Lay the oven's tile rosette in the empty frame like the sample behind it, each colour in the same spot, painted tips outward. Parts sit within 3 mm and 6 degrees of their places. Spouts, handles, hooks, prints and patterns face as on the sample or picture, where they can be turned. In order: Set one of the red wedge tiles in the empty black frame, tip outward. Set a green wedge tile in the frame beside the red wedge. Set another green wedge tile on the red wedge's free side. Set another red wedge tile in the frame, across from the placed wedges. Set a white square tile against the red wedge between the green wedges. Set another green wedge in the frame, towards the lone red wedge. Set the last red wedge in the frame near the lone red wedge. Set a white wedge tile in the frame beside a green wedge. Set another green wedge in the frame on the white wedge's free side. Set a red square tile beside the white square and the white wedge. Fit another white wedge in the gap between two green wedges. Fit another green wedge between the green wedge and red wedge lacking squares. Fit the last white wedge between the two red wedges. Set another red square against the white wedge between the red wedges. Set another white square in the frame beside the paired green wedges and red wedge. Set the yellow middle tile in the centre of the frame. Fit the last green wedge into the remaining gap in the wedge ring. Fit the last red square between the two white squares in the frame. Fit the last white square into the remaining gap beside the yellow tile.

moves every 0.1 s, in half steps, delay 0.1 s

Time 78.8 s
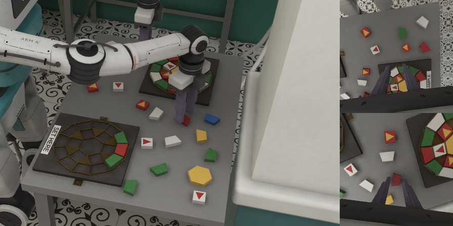C542 R529756533500600500563500577037e465682494 L498737582500600500517500599037e476654652

R500508500
hold
hold
R500496500
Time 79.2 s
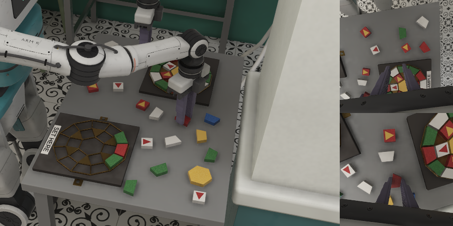C542 R529758533500600500563500577026e465682495 L498737582500600500517500599037e476654652

R500482500500500500491
R496466498
R479456490500504500500
R455454477500508502500
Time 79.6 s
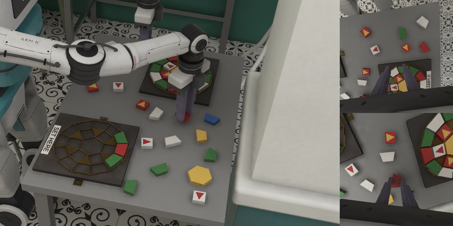C542 R528753532501600500564500577026e465681493 L498737582500600500517500599037e476654652

R429468464502512502500
R410486456502516502500
R395498448500520502500
R387500443500522504500
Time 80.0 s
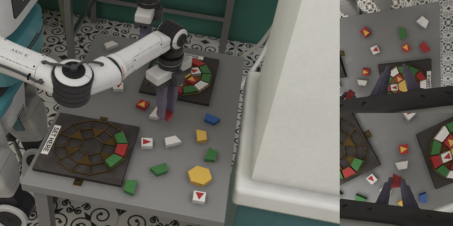C542 R510747523502600500573499569026e459680466 L498737582500600500517500599037e476654652

R380502442500522504500
R380502442500522504500
R380502442500522504500
R380500442500522504500
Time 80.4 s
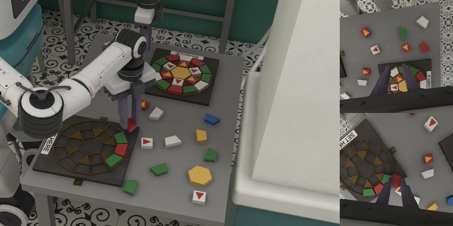C542 R487747512501600500582499558026e449681450 L498737582500600500517500599037e476654652

R380502442498522502500
R380504442498522502500
R389508447500520504500
R404510453500518504500
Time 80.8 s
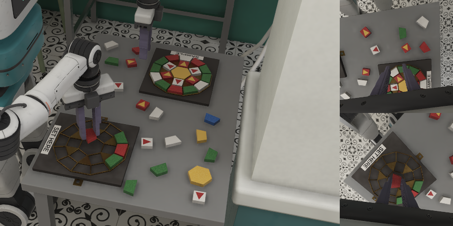C542 R462747499501600500590499544026e430681433 L498737582500600500517500599037e476654652

R425514462500514502500
R449516476500510502500
R472512487
hold
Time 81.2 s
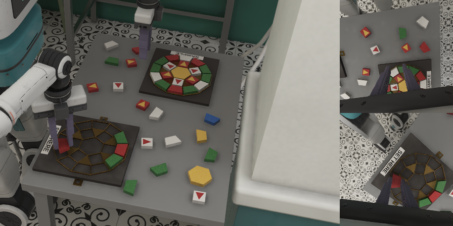C542 R447750492500600500594500535026e413680425 L498737582500600500517500599037e476654652

R500500498
R500500500500502500500
R500500500
hold
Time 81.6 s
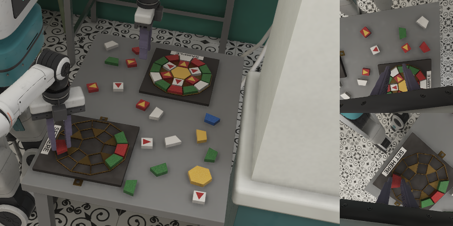C542 R447750492500600500594500535026e413680425 L498737582500600500517500599037e476654652

hold
R500506500
R500518498
R500522498
R500520500
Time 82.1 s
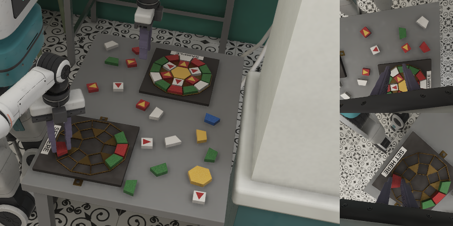C542 R447753492500600500594500535026e412682425 L498737582500600500517500599037e476654652

R500512500
hold
R500502500
hold
R500502500500500500510
R500502500500500500507
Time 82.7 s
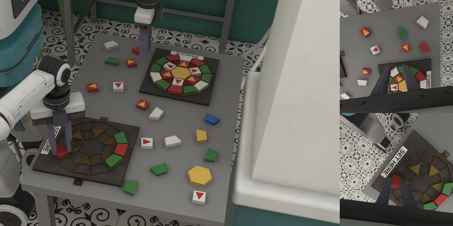C542 R447755492500600500594500535026e413682425 L498737582500600500517500599037e476654652

hold
hold
hold
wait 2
R500490500
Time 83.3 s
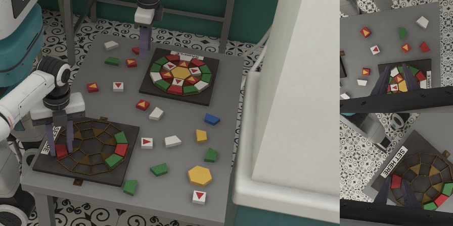C542 R447755492500600500594500535033e413682425 L498737582500600500517500599037e476654652

R502478500
R517466504500490500500
R537460510500476500508
R567472518500456500500
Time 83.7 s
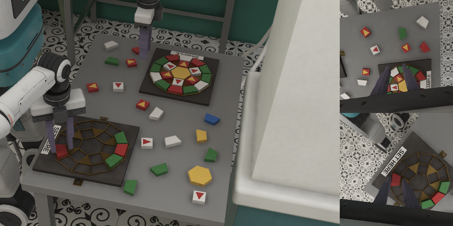C542 R448751492500600500593500537033e414681425 L498737582500600500517500599037e476654652

R594488525500438500500
R610498529500430500500
R616500529498426500500
R616502529500424498500
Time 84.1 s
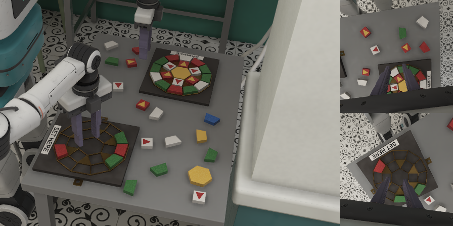C542 R467747497500600500570500572041e429681432 L498737582500600500517500599037e476654652

R616504531500426498500
R608512528500432498500
R596518525500438498500
R575524517500452496500
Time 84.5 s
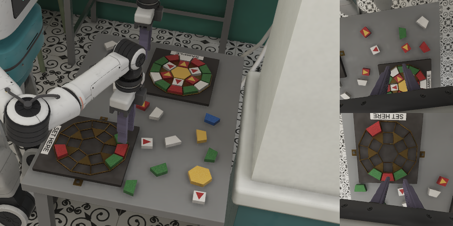C542 R491748503499600500523500597041e445681445 L498737582500600500517500599037e476654652

R552526512500468496500
R527520505500482498500
R510508501
R502502500
